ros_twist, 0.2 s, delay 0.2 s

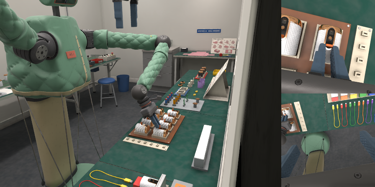R 676 -401 615, 0 0 -100, 0 -100 0, 110. L 685 -66 74, 51 -5 -86, -8 -100 0, 11. Camera 958 -1064 624, -33 89 -33, 94 34 -3

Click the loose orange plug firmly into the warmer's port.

right_twist: {linear: {x: 0.000, y: 0.000, z: 0.000}, angular: {x: 0.00, y: 0.00, z: 0.00}}
right_gripper: {position: 0.110}
left_twist: {linear: {x: 0.000, y: 0.000, z: 0.000}, angular: {x: 0.00, y: 0.00, z: 0.00}}
left_gripper: {position: 0.024}
